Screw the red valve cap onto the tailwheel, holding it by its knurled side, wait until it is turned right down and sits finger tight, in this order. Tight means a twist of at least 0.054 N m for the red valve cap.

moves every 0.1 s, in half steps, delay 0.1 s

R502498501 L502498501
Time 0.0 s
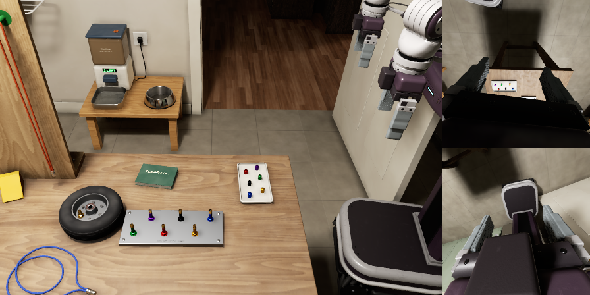C540 R605631509500600501514499599094e656534532 L591622417500600500484500401094e647531441

B505499500
B517498500
R498500504 B532495500
B546493500
B554492500
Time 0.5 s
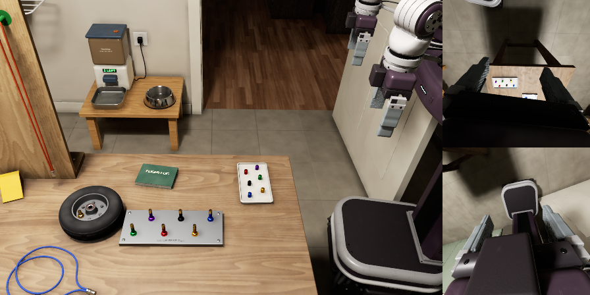C540 R598631511500600501514499599094e650534534 L584621419499600500484500401094e641531443

B556492500
B550493500
B539495500
B525496500
hold
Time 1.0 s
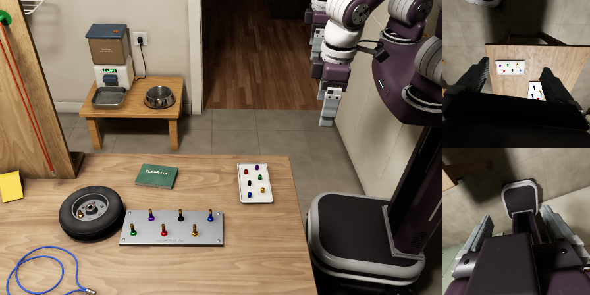C540 R571632518501600501515499599094e626534541 L557622426500600500484500401094e616531450

hold
hold
hold
L496500505
hold
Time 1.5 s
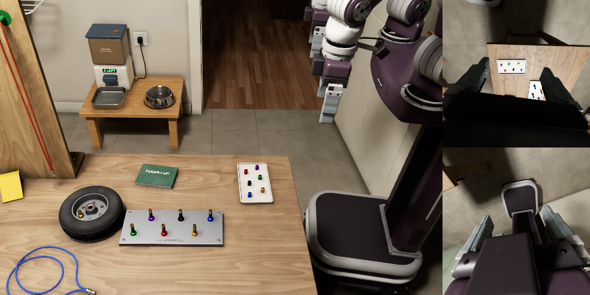C540 R572631521500600500514500599094e623534543 L559621428499600499485499401094e614531452

hold
hold
hold
hold
L480520511500496500460
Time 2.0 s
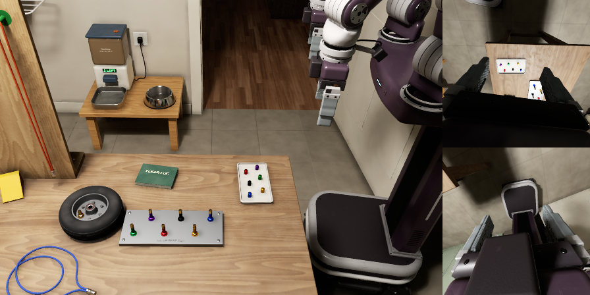C540 R571631519500600501514499599094e623534542 L558622427500600500484500401094e614531451

L456544516500492500460
L437564521500492500460
L429570524500492500468
L428574526499490502500
L427576528499490502500
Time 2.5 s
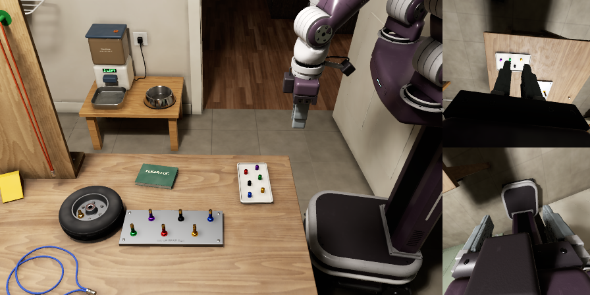C540 R571631519500600501514499599094e623534542 L544635432501600500491500400022e600537449

L427574528499490502500
L427574528499492502500
L428576526501492503500
L431580525501490503500
L441584521500490504500
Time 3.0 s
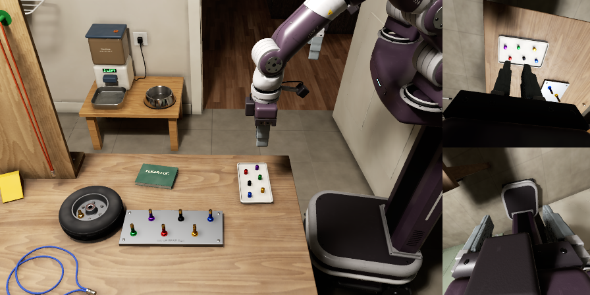C540 R571631519500600501514499599094e623534542 L525656438501600500499500400022e579553448

L455588518498490504500
L476580509499490502500
L491568505499492502500
L501540503
hold
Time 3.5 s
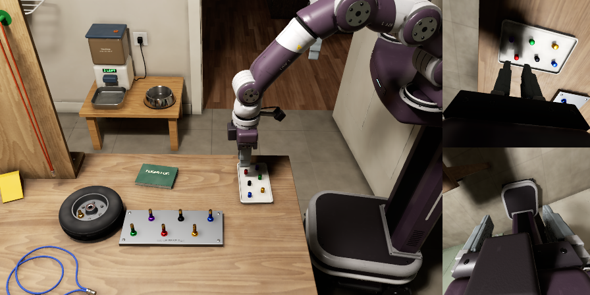C540 R571631519500600501514499599094e623534542 L517676441501600500507500400022e567570449

hold
hold
hold
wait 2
L503496503
L503496503500498500500
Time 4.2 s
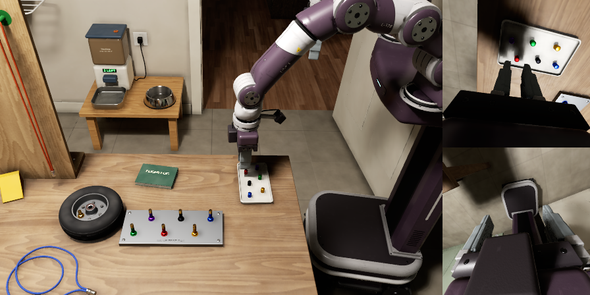C540 R571631519501600501514499599094e623534542 L517677441500600500507500400022e567571449

hold
hold
L507508499
L513520499
L512526498501500503500
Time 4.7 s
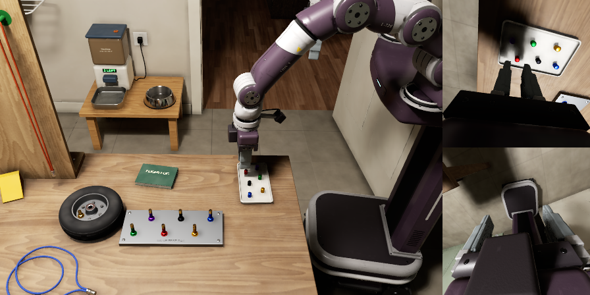C540 R571631519501600501514499599094e623534542 L517677441501600500508500400022e567571449

L506526501
L504522502
L503518503
L502508501
hold
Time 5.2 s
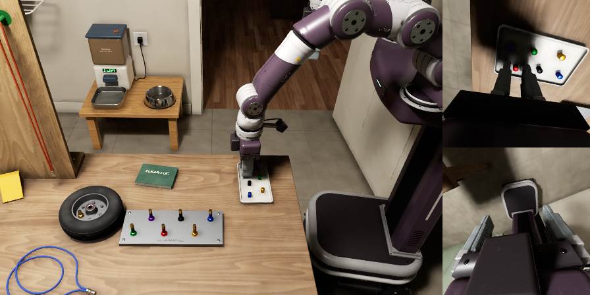C540 R571631519501600501514499599094e623534542 L519684441500600500508500400022e565575448

hold
hold
L501498503500500500485
hold
hold
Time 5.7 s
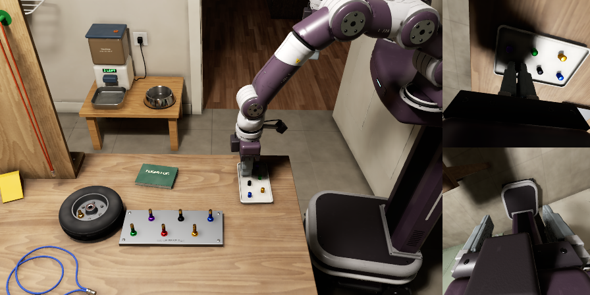C540 R571631519501600501514499599094e623534542 L519684441500600500508500400009e565575448

hold
L502484501500492500497
L502462501500476500504
L504436502500464500500
L504414502498460499500
L506404492498462499500
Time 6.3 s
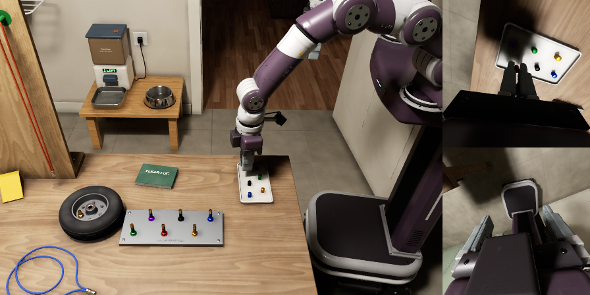C540 R571631519501600501514499599094e623534542 L519678441499600500523501403009e568570448

L508406475501460498500
L512424462501460498500
L515448454501460498500
L512472462499470497500
L506488481498484499500
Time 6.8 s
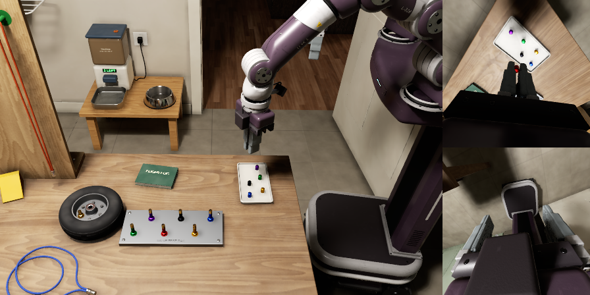C540 R571631519501600501514499599094e623534542 L521657434499600500555500417009e575558446

hold
L503498503500500500500
hold
hold
B502499501
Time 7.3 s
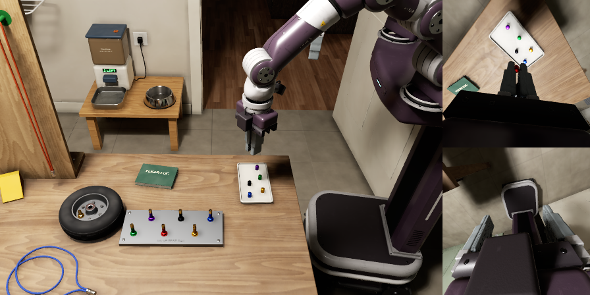C540 R571631519501600501515499599094e623534542 L521656432500600500561500421009e576558445

L502498501 B506498503
B513497507
B520495510
B527493513
B534492517
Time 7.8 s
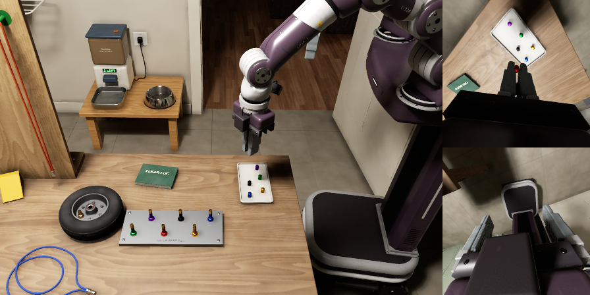C540 R567631519500600501513499599094e618534543 L518656431500600500562500422009e572558445

B541491521
B546489523
B551488525
B557487528
B561487531
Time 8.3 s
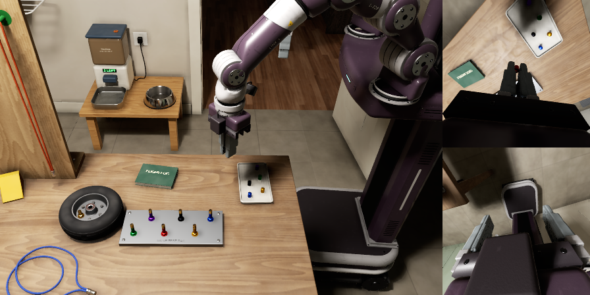C540 R545631521500600501505499600094e594534548 L503656429500600500568500427009e556558447

B564486532
B568485534
B571484535
B572484536
B572484536
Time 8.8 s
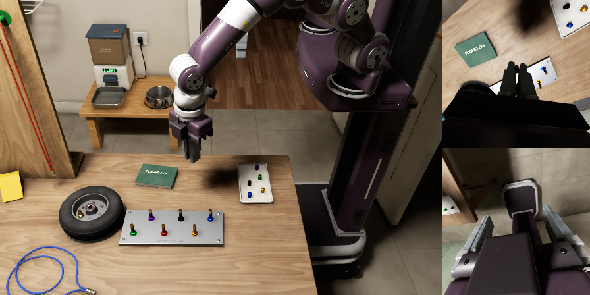C540 R511631519500600501493499600094e557534552 L481656423500600500576500435009e531558447

B573484536
B573485536
B571485536
B568485534
B566485533
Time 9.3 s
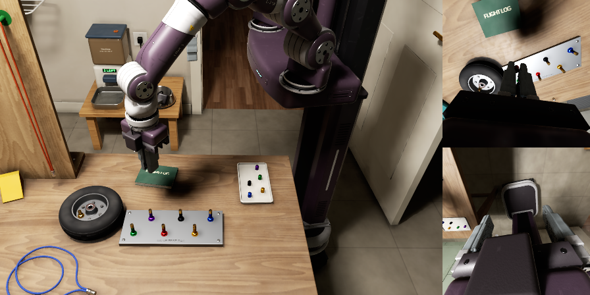C540 R474631512500600501480499598094e515534551 L456656413500600500584500446009e503558443

B563486531
B559487530
B554488527
B550489525
B543490521
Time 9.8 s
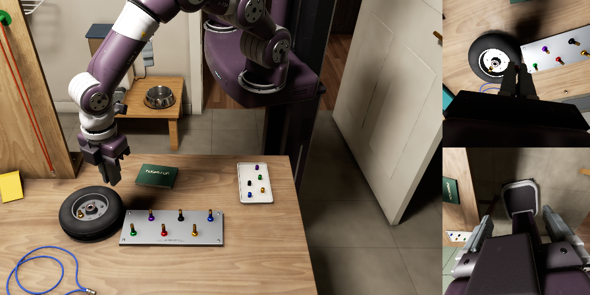C540 R444631503500600501470499595094e480534546 L437656402500600500589500455009e481558438

B537491519
B531492516
B524494512
B517496508
B510498505
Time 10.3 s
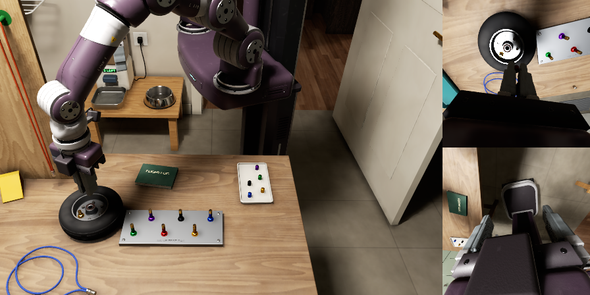C540 R427631496500600501464499593094e461534541 L427656395500600500592500461009e468558433

hold
hold
hold
hold
hold
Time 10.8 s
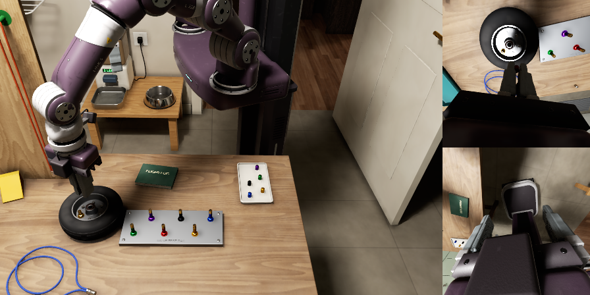C540 R425631495500600501463499593094e458534540 L426656394500600500592500462009e466558433

L497500503500484500500
L498502504500468500500
L498502504500462500500
L498502504500462500500
L496502505500462500500
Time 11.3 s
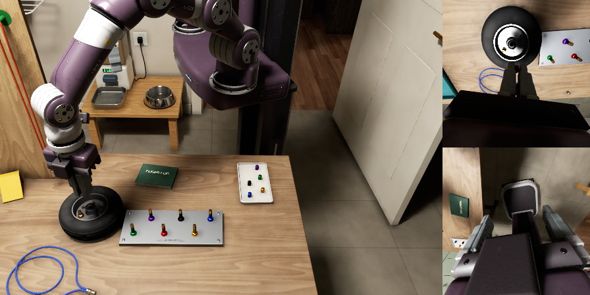C540 R425631495500600501463499593094e458534540 L425657394500600500598500479009e465558432

L496502505498462499500
L497502503498462499500
L497502503499462502500
L497502503499462502500
L497502503500462500500
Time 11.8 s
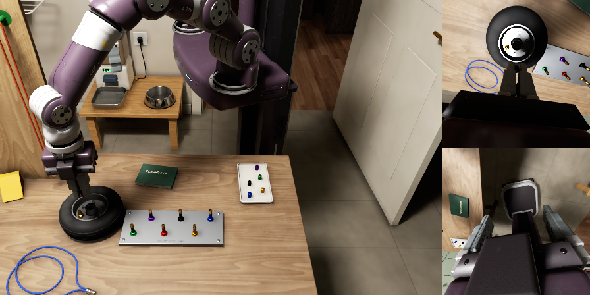C540 R425631495500600501463499593094e458534540 L424658394500600500599500513009e464559432

L497502503500462500500
L496502505500462500500
L496504505498462499500
L496504505498462499500
L497502503500462500500
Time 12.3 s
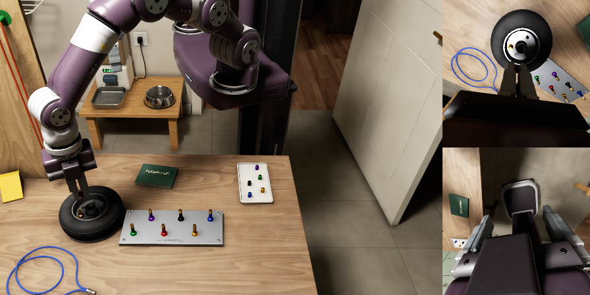C540 R425631495500600501463499593094e458534540 L422659395500600500589500547009e463561432

L497502503500462500500
L497502503499462502500
L496502505497462501500
L496502505500462500500
L496502505500462500500
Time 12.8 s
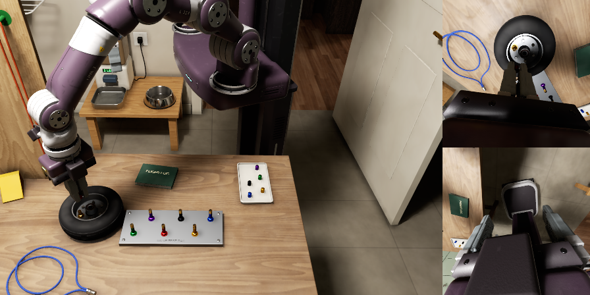C540 R425631495500600501463499593094e458534540 L421661395500600500567500574009e463562432

L497502503500462500500
L497502503500460500500
L497502503500462500500
L497502503498462499500
L497502503498462499500
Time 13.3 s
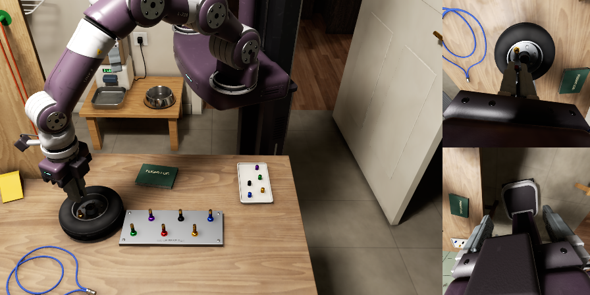C540 R425631495500600501463499593094e458534540 L420662395500600501538499593009e462563432

L496502505500462500500
L496502505500462500500
L497502503500462500500
L497502503498462499500
L497504503497462501500
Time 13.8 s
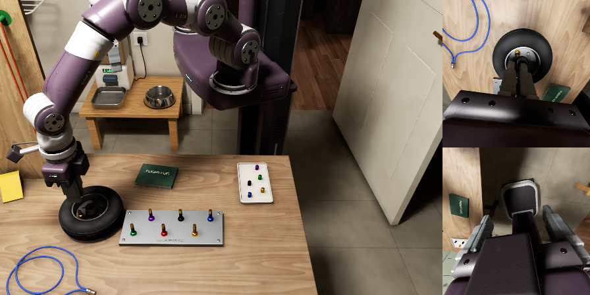C540 R425631495500600501463499593094e458534540 L419663396500600501504499600009e461564432

L496504505499462502500
L496502505500462500500
L497502503500460500500
L497502503500464500500
L498500504500478500500
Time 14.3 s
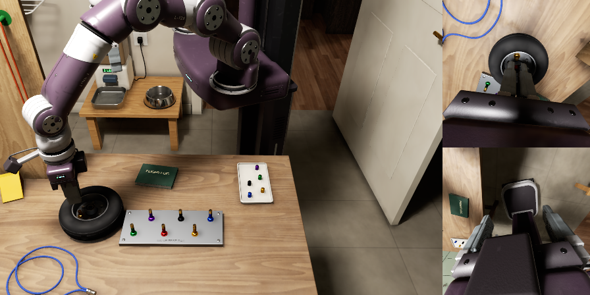C540 R425631495500600501463499593094e458534540 L417665396500600500469500595009e460565432

hold
hold
L503510503
L503524503
L503530503
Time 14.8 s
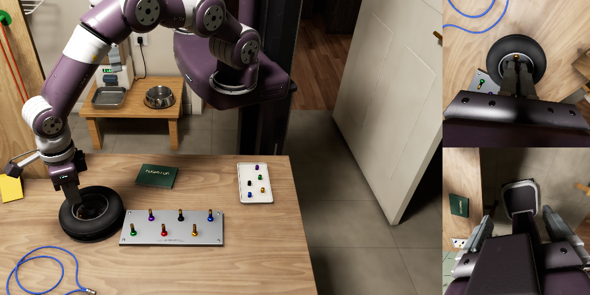C540 R425631495500600501463499593094e458534540 L417666396500600500460500592009e459566432

L501528503
L501524503
L501518503
L501512503
L501506503
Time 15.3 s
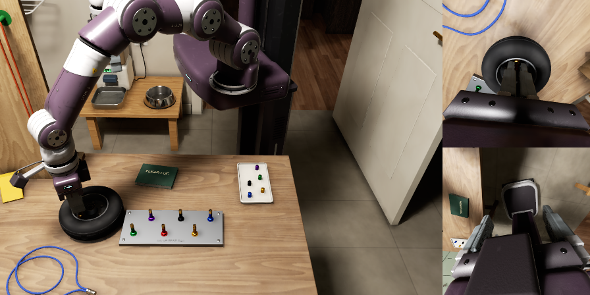C540 R425631495500600501463499593094e458534540 L417673396500600500460500592009e458570430

L501502503498498499500
hold
hold
L501498503499504502500
L501498503499520502500
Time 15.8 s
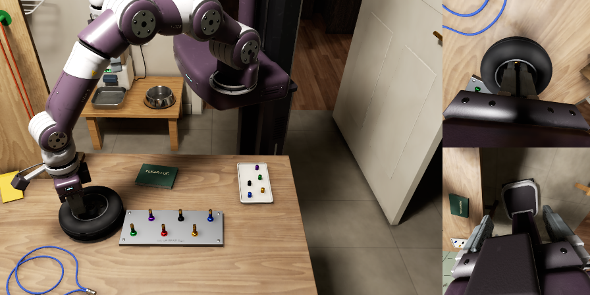C540 R425631495500600501463499593094e458534540 L417674396501600500459501591009e457571430

L501500503500542500500
L501502503500568500500
L501502503502588501500
L501500503502596501500
L501500503500598500500
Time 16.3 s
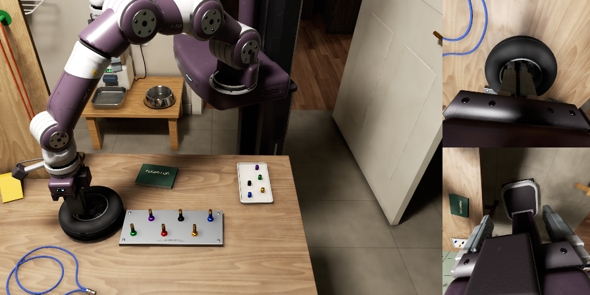C540 R425631495500600501463499593094e458534540 L417674396500600500503500600009e457571430

L501500503500598500500
L501500503500598500500
L501500503502580501500
L501500503500558500500
L501500503500530500500
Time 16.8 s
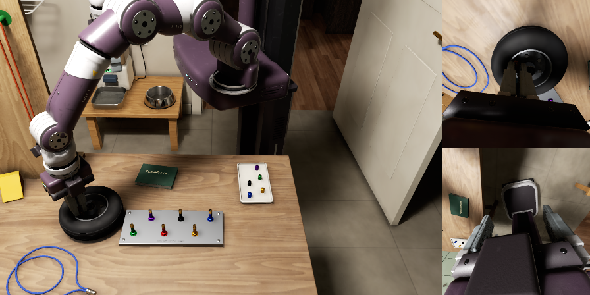C540 R425631495500600501463499593094e458534540 L417674396500600500577500564009e457571430

hold
hold
L501500503500500500500
L501500503500500500510
L501500503500500500506
